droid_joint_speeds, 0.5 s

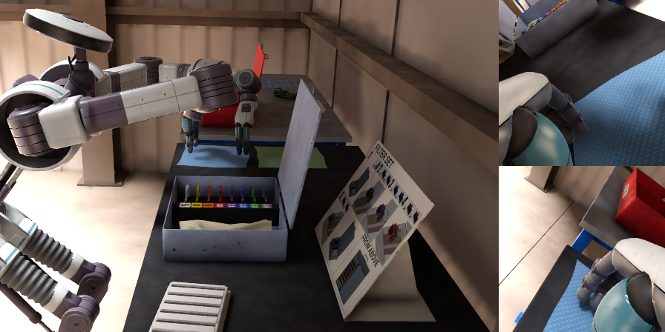R joints 139 -2 -102 106 87 -40 23, 460 373 892, 0 -1 -100, 0 100 -1, 60, tips 21 18 153, 30 98 155, 6 98 154. L joints 124 73 -89 101 124 -74 -67, 652 361 891, 0 0 -100, 2 100 0, 56, tips 21 -20 153, 30 -96 155, 6 -96 155. Torso joints 307. Base. Camera 593 -1654 1535, 4 94 -34, 100 -3 3

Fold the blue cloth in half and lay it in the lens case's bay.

[-0.06, 0.00, 0.03, 0.01, -0.10, -0.04, 0.04, 0.50, 0.000, 0.000, 0.000, 0.000, 0.000, 0.000, 0.000, 0.000, 0.000, -0.01, 0.01, 0.00, 0.01, -0.01, 0.02, -0.01, 0.53, 0.000, 0.000, 0.000, 0.000, 0.000, 0.000, 0.000, 0.000, 0.000, -0.011, 0.000, 0.000, 0.000]
